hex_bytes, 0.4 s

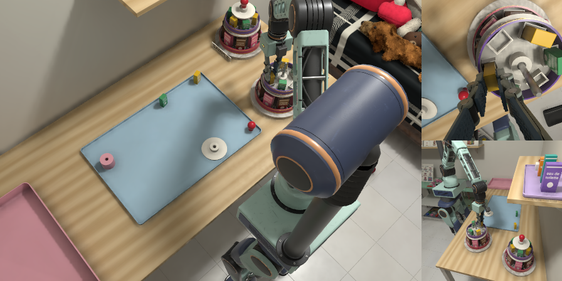R 247 1205 960, 3 99 -11, 93 1 37, 18. Base. Camera 1374, 2 87 49, 100 -2 0

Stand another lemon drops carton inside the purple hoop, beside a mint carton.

8077FF813800800800CE1800800800
